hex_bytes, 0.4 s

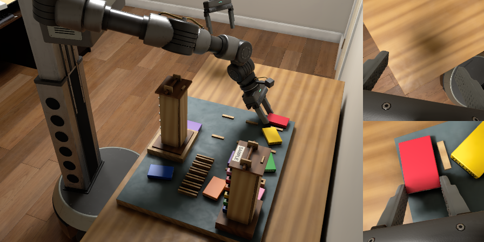R 313 896 1099, 52 82 -26, -44 0 -90, 47. L 169 752 1510, 20 91 -37, -89 0 -46, 98. Base. Camera 1756, 0 64 77, 100 0 0

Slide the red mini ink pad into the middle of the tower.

8527F9770800800800A288008008008008008001C4800800800
